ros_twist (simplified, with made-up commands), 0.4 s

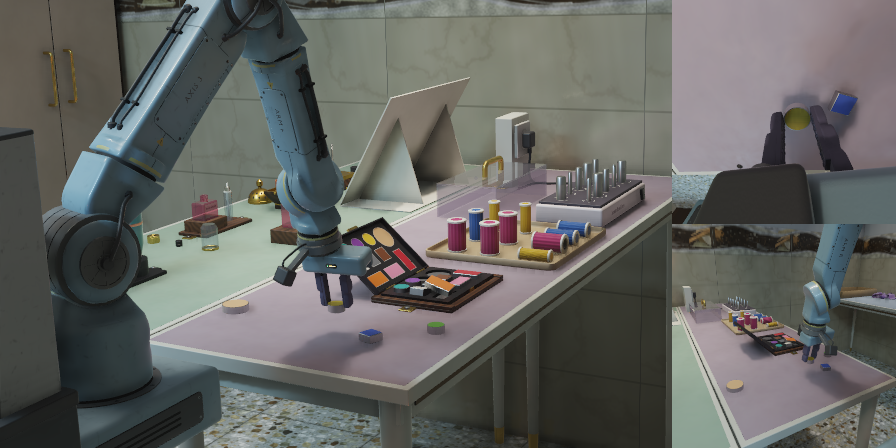R 491 -85 859, 22 3 -97, 13 -99 0, 27. Camera -925 -1009 1375, 82 52 -23, 53 -85 -5

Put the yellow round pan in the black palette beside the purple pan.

twist: {linear: {x: 0.203, y: -0.010, z: 0.022}, angular: {x: -0.01, y: 0.01, z: 0.66}}
gripper: {position: 0.021}
